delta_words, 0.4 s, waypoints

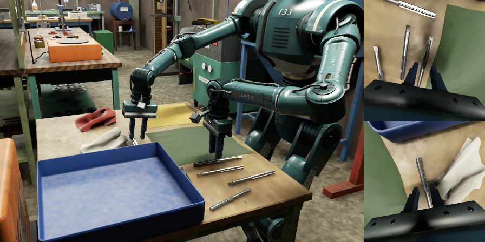R -150 479 1057, -12 99 -4, -93 -13 -35, 28. L 114 477 934, 0 100 0, -35 0 94, 32. Base. Camera 518, 1 37 93, 100 -2 0

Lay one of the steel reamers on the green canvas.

R left 1 down 7 tipaway 0 L left 1 down 8 tipaway 0 B500500500
